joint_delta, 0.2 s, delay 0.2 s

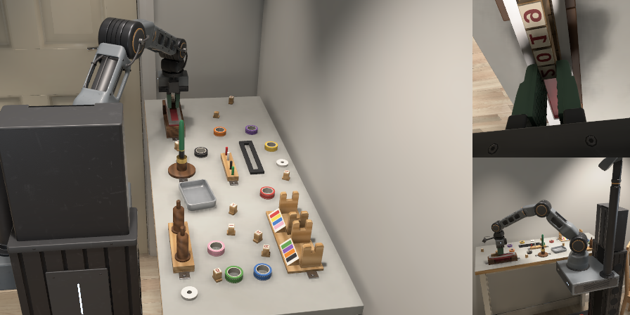R joints 27 40 79 0 61 -28, 545 -243 923, 1 0 -100, 2 -100 0, 14. Torso joints 462. Base. Camera -1121 -161 1729, 84 -15 -52, -15 -99 5

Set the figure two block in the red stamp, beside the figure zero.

R500500500500500500512 B500500500
